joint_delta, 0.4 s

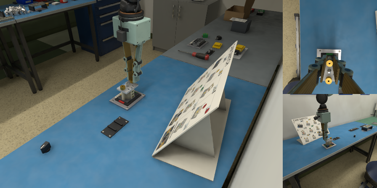R joints -33 39 90 0 51 -22, 735 456 104, 0 0 -100, 81 -59 0, 20. Torso joints 46. Base. Camera 865 -277 553, -10 80 -59, 99 12 -1

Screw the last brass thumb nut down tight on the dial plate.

R503501500498498876495 B500500500
